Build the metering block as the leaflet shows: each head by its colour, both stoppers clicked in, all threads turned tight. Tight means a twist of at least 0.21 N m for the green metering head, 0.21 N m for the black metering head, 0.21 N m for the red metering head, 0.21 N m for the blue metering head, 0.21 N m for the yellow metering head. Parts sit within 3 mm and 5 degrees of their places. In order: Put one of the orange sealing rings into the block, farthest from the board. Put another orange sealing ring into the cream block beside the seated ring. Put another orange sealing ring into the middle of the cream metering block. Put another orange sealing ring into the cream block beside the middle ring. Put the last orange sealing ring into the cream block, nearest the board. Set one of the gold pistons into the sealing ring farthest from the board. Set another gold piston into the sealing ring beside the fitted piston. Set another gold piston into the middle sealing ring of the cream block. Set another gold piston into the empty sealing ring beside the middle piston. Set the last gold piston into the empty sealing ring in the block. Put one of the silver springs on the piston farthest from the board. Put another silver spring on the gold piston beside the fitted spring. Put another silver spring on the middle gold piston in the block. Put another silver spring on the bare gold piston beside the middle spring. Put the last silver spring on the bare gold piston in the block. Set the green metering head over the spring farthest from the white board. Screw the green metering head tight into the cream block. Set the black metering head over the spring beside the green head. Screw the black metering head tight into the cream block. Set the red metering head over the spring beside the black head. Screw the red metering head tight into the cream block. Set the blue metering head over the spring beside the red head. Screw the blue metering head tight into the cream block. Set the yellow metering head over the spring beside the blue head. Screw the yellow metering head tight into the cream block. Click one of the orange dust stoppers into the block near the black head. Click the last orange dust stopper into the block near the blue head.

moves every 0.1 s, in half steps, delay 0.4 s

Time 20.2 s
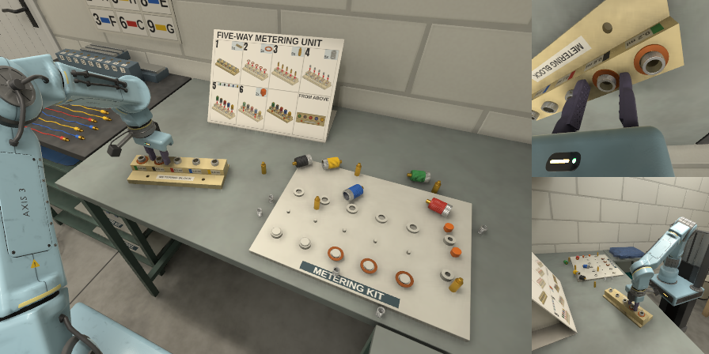C545 R412643408501600499409501541040e402551338

R578490449502500500500
R589494442
R597494437
R597498435
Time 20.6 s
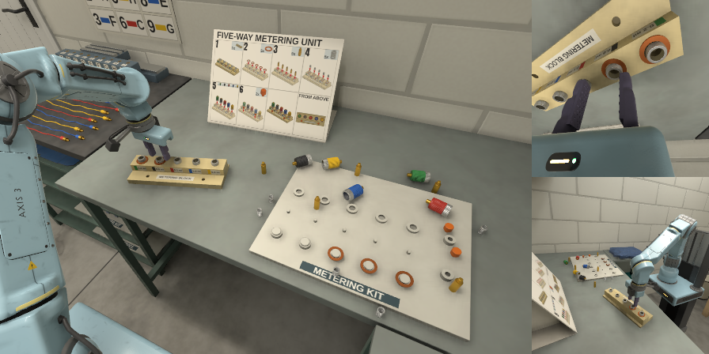C545 R415637405501600499409501541040e404547335

R594498433
R596498433
R599498435
R597500437
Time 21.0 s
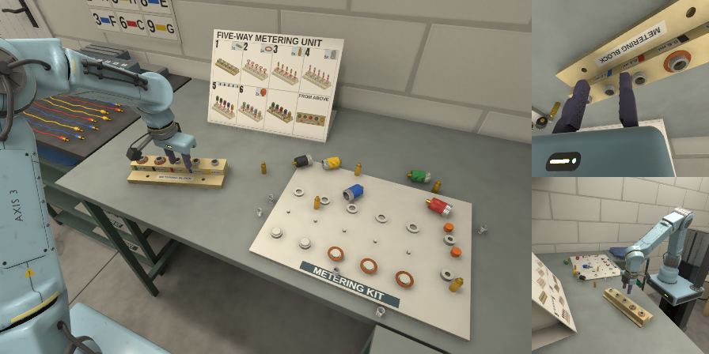C545 R435635393500600500409501541040e413539328

R597500435e542488480
R597500435e543492482
R597500435e549494482
R599500435e553496483
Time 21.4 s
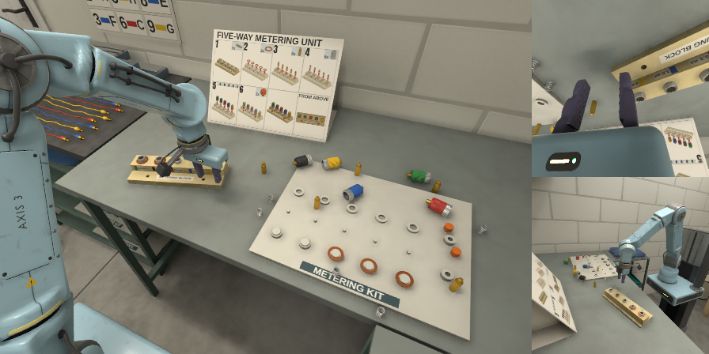C545 R456635379500600500409500541040e424534322

R597500435e551498485
R597502435
R599502435
R597502435
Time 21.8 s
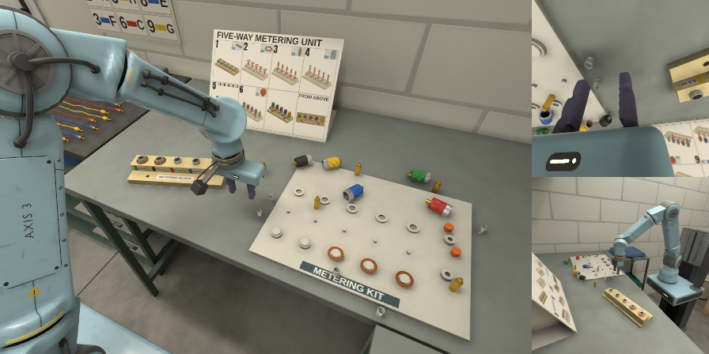C545 R478635365500600500409500541040e435532318

R597506435
R593508437
R581510444
R566514456
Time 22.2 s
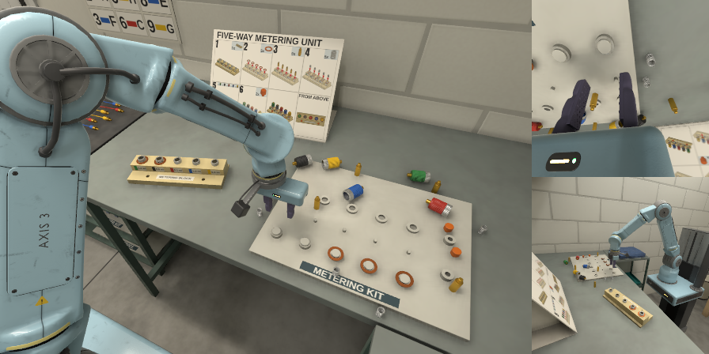C545 R499635351500600500409500541040e447532315

R545524470
R523530484
R508522495
R502512500
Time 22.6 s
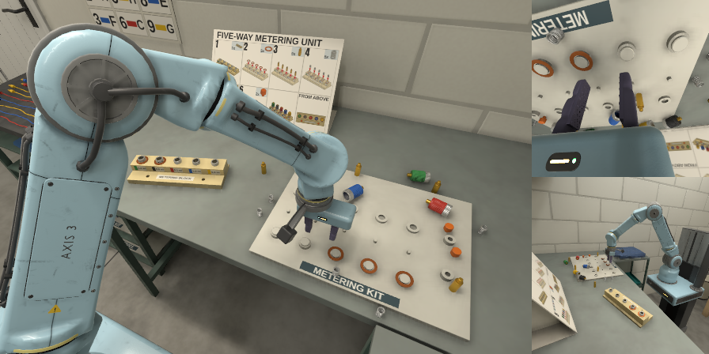C545 R520637337500600500409500541040e460535312

hold
hold
hold
R498510500498500500500
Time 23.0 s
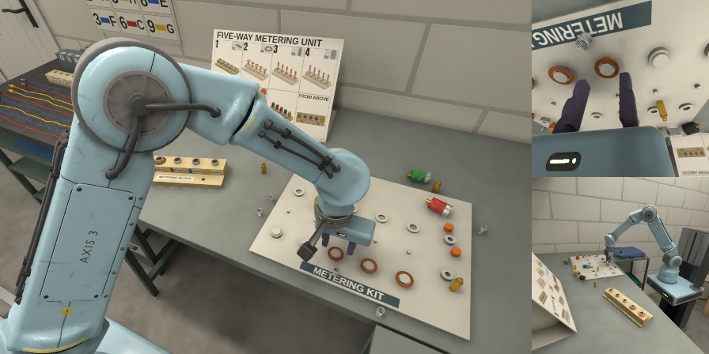C545 R526642333500600500409500541040e467538312

R498520498498500502500
R500522500
R500520500
R500514500
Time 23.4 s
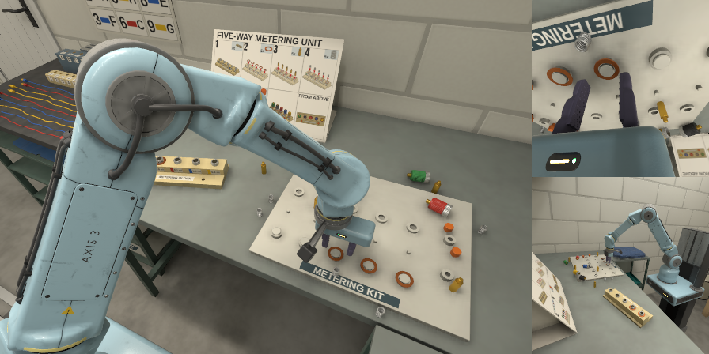C545 R526643333500600500409500541040e467539312

R502510498
hold
hold
hold
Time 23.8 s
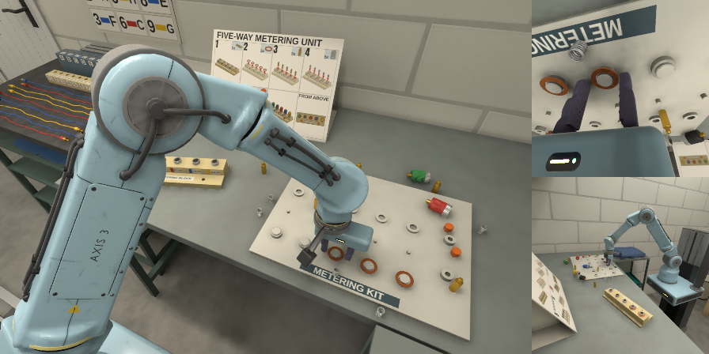C545 R526648333499600499409499541040e469541314

hold
R502500500498500500491
hold
R500500502
hold
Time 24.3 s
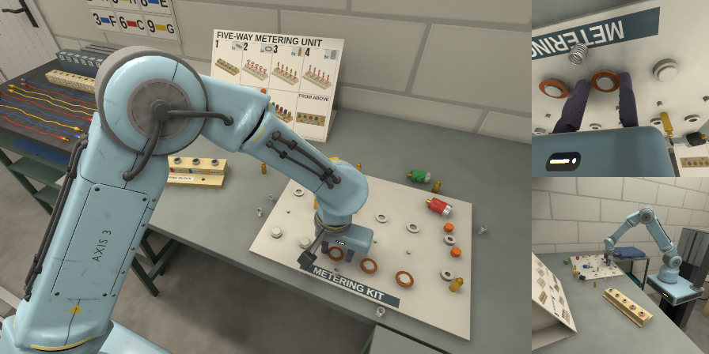C545 R526648333499600499409499541040e470541314

R500496500
R500480498500500500497
R494462503e477484494
R476456518502500500500e462478497
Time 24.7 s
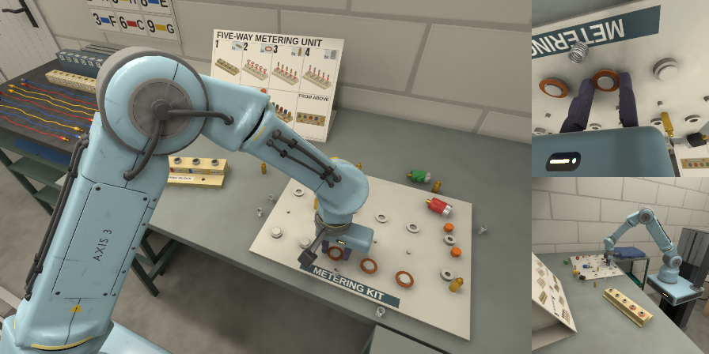C545 R526648333499600498409500541033e469542315

R451458539
R428468553502500498500
R412482566
R406490571
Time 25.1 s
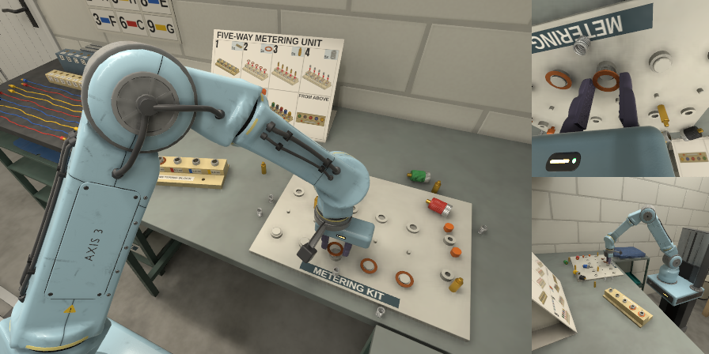C545 R525643333499600499409500541033e467540314

R404494573
R404496571
R402498573
R404498573
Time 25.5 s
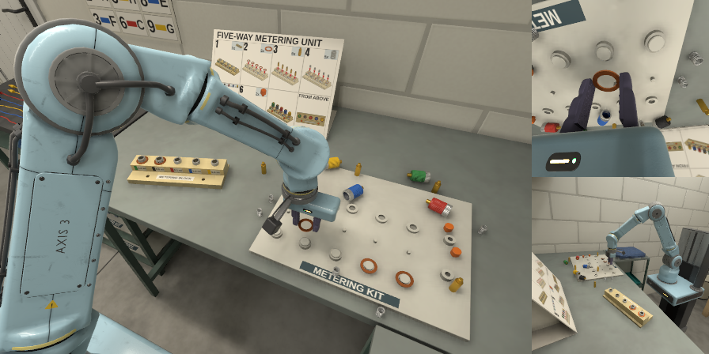C545 R509637346500600500409500541033e455534314

R404500573e444506523
R404500571e444508523
R402500573e446510523
R406500571e450514525
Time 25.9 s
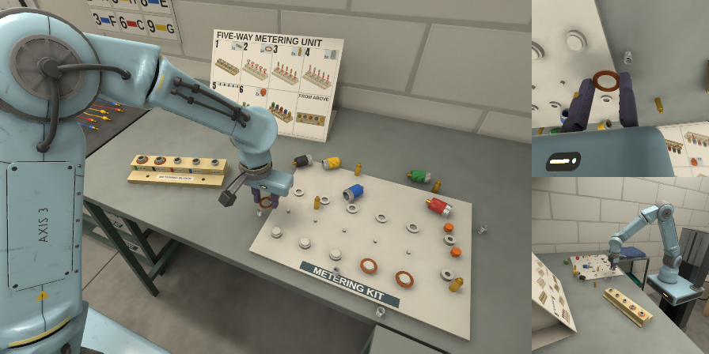C545 R487636361500600499409501541033e442533318

R404502571502500502500e450518527
R404502571
R404500573
R406500573
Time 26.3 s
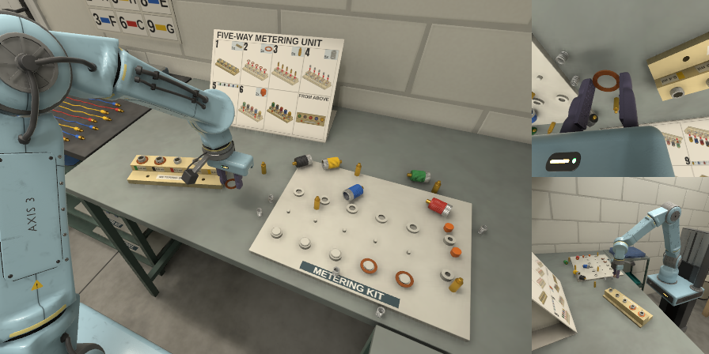C545 R466636377501600499409501541033e430535323

R410502566
R421504557
R436504548
R457508534
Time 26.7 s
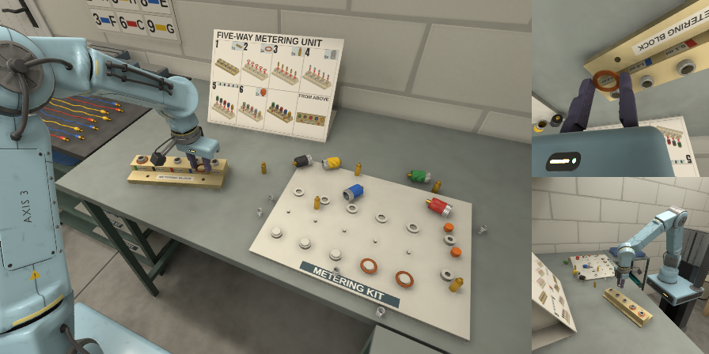C545 R444636393500600500409500541033e418539329

R474512520
R489510509
R496508502
hold
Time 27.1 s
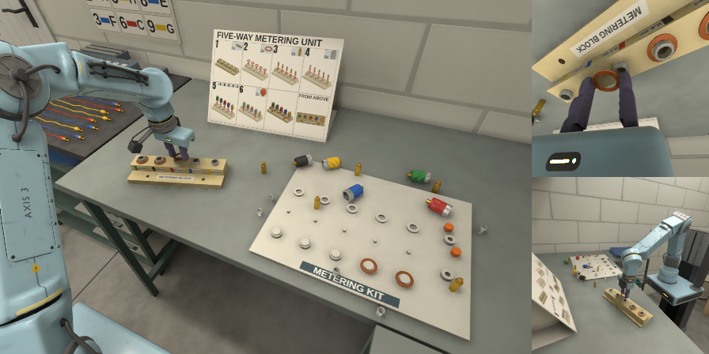C545 R428637404500600500409500541033e410545334

hold
hold
R502506500498500500500
R502510500494500503500
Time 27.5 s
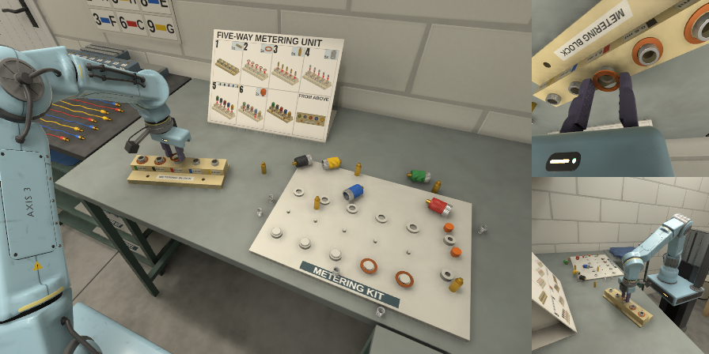C545 R426639406500600500409500541033e408548336

R502514500
R500514498
R498512500
R500508500
R502504500
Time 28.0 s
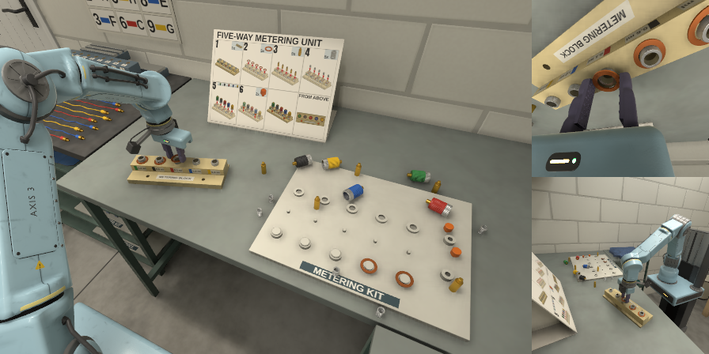C545 R426641406499600498409500541033e409549337

R500502500
R500502500
hold
hold
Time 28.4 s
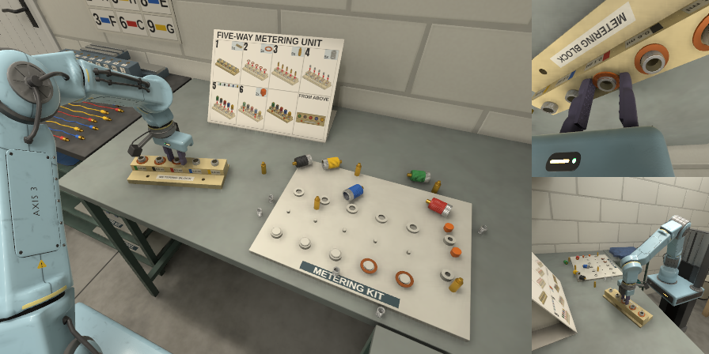C545 R426643406499600498409500541033e409550339

R500500500500500500507
hold
hold
hold
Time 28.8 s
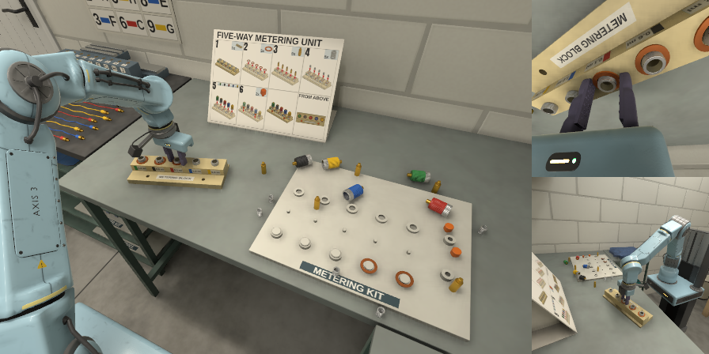C545 R426643406499600498409500541033e409550339

hold
R498496502
R500484500
R504470496
R523468484
R547478468502500498500
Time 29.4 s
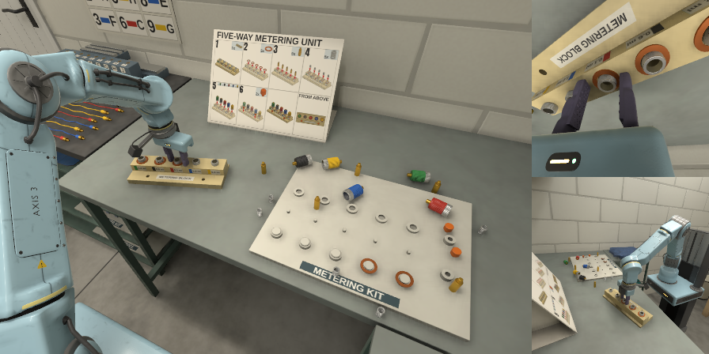C545 R426643406499600498409500541040e409550339

R572486449e526468472
R587492438
R594496433
R598496431502500500500
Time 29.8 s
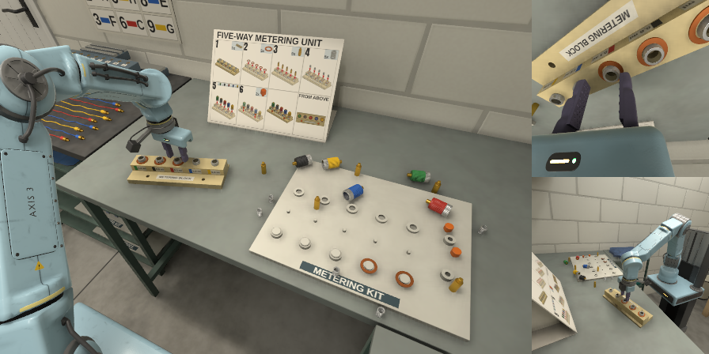C545 R428638404499600498409500541040e410547336

R598496429
R598498429
R598500431
R596500431
